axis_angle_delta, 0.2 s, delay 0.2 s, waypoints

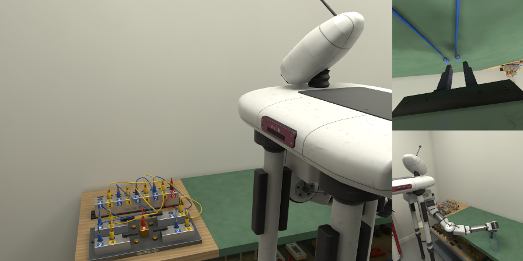R 646 -456 54, 57 51 -65, -67 74 -1, 26. Base. Camera -578 532 774, 92 -25 -29, -27 -96 -2

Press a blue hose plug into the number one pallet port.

position: 0.0 0.0 0.0
base: 0.0 0.0 0.0
